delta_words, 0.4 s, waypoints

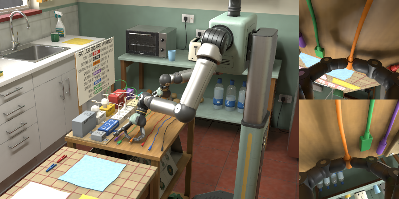R 97 932 2269, -3 84 54, -90 -25 35, 6, tips 0 -14 129, 23 92 138, 0 9 131, -23 88 140. L -93 932 1723, -32 84 -43, 94 24 -23, 6, tips 0 14 129, 23 -87 140, 0 -10 131, -23 -92 138. Base. Camera 947, 0 37 93, 100 -1 0

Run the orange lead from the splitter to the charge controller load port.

R up 21 close 5t500503498i500503497m500496498r500501499 L left 1 up 20 tipaway 0 close 6t500498499i500497499m500504498r500496497 B500500500
